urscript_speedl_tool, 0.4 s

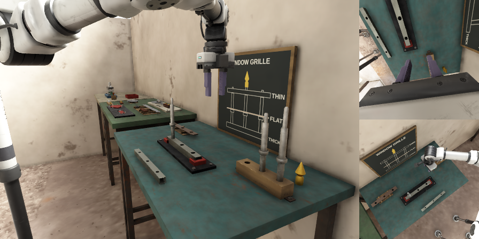R 112 76 691, 0 100 0, 91 0 42, 41. Base. Camera 323, -1 23 97, 100 2 0

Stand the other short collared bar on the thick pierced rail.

speedl(in_tool([-0.241, 0.066, 0.009, 0.00, 0.00, 0.00]), a=5)
rq_move(161)
set_base([0.000, 0.000, 0.000])
